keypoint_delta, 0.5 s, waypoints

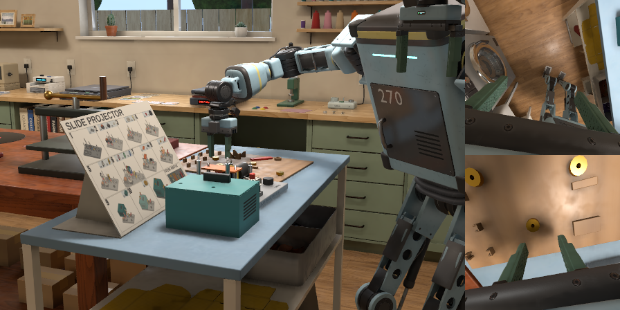R -43 419 1902, 1 100 -1, 89 -1 -46, 50. L 382 84 1167, 0 100 0, -56 0 83, 110. Base. Camera 1282, 0 22 98, 100 0 0

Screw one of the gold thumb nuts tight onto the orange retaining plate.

R496506516500500500500500500 L500500500
